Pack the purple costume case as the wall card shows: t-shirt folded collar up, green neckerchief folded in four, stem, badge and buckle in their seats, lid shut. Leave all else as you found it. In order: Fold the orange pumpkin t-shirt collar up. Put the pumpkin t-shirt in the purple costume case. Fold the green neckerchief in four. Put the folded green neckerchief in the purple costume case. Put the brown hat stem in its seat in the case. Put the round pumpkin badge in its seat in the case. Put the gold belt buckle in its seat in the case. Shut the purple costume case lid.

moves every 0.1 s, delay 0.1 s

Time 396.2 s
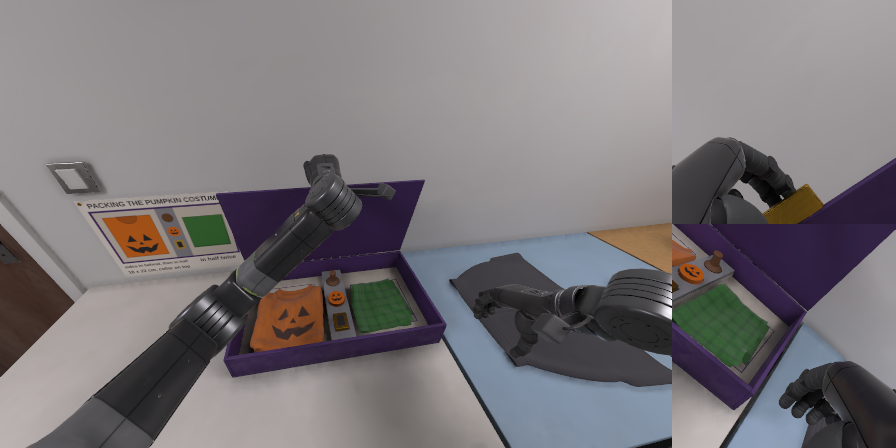C532 R581603317500600500477500597068t515506624i521588625m504588626r487589622l472591609e637570234 L497553385489567574510575434017t515469625i524437625m506437626r490460566l479461559e446589313 E506530

L500502486i500501500
L500501489
L500501492501500500500
hold
Lt500499500
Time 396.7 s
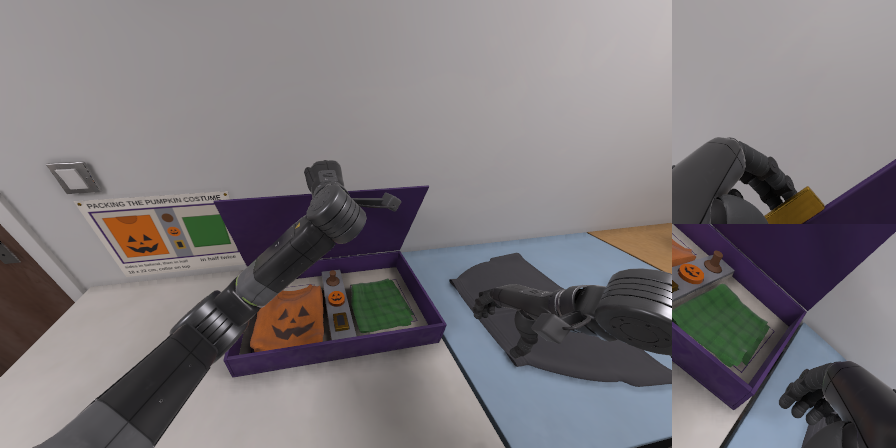C532 R581603317500600500477500597068t515506624i521588625m504588626r487589622l472591609e637570235 L498554380489566574510575435015t515469624i524438625m506438626r490460566l479461559e446591313 E506530

hold
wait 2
Lt500498500e498496502
L499499499e490486506
Le480475509
Lt500499500e476467510
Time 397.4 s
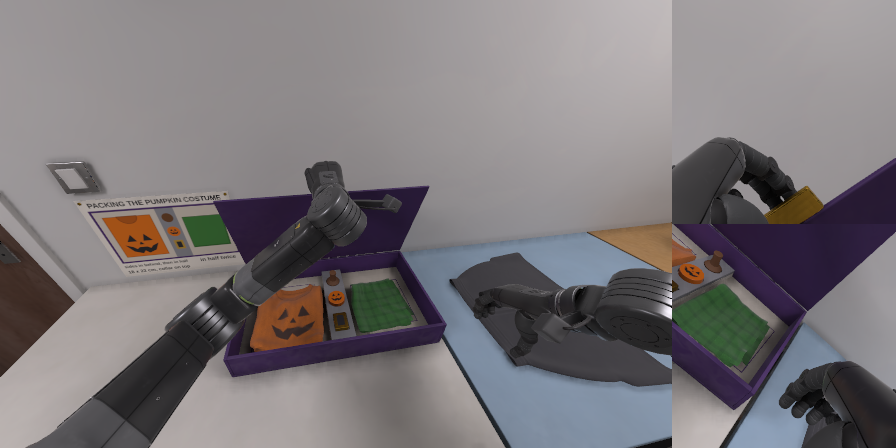C532 R581602317500600500477500597068t515506624i521588625m504588626r487589622l472591609e637570235 L498554380489566575510575435014t515468625i524438625m506438626r490460566l479461559e442586314 E506530

Le477463509
L499499499e479462508
Le482461506
Le484462504
Le490472502
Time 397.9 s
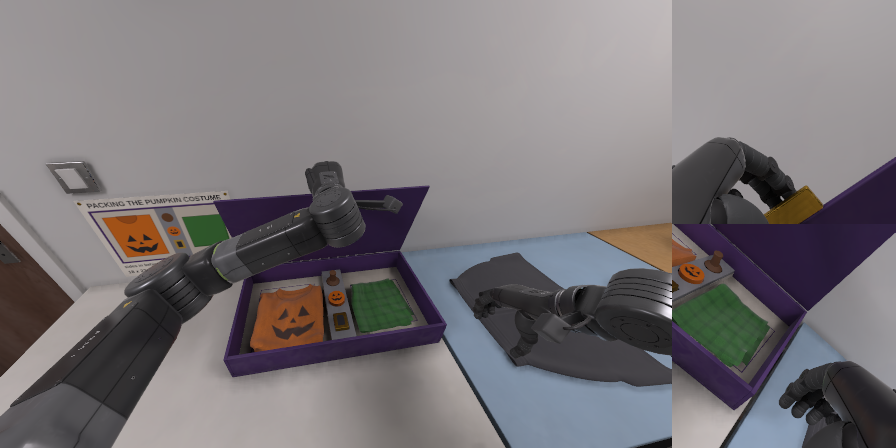C532 R581602317500600500477500597068t515506624i521588625m504588626r487589622l472591609e637570234 L498554380489565575510576435014t515468625i524438625m506438626r490460566l479461559e432568318 E506530

hold
hold
hold
hold
L499500496
L499501491
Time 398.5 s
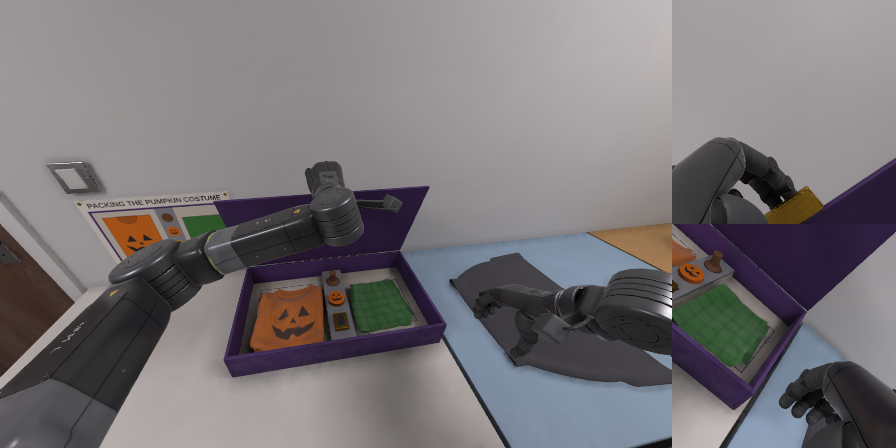C532 R581603317500600500477500597068t515506624i521588625m504588626r487589622l472591609e637570234 L498555380489566574510575435014t515468625i524438625m506438626r490460566l479461559e430565318 E506530

L500502486t500500499
L500503483
L501505481500501500500
L501506479501502500500
L501507479501503500500e495504499
